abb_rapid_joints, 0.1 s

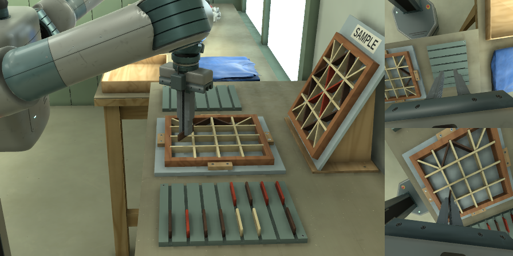R joints 115 15 -109 113 -72 71 34, 490 -1 58, 0 -1 -100, 83 -56 0, 5. L joints 121 61 -105 109 -72 96 -132, 530 372 156, 0 0 -100, 0 100 0, 30. Torso joints 600. Camera 455 -1127 602, 4 90 -43, 100 -4 0
T_ROB_R: MoveAbsJ [114.6,15.2,-108.7,112.7,-71.6,71.1,34.3], vmax, fine, tool0;
T_ROB_R: g_MoveTo 4.8;
T_ROB_L: MoveAbsJ [121.0,60.6,-105.1,109.5,-72.1,96.3,-132.1], vmax, fine, tool0;
T_ROB_L: g_MoveTo 30.1;
Set_torso [600.2];

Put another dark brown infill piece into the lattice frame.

T_ROB_R: MoveAbsJ [114.3,8.8,-108.3,109.3,-71.1,69.5,44.9], vmax, fine, tool0;
T_ROB_R: g_MoveTo 0.0;
T_ROB_L: MoveAbsJ [121.0,60.5,-105.1,109.5,-72.1,96.3,-132.0], vmax, fine, tool0;
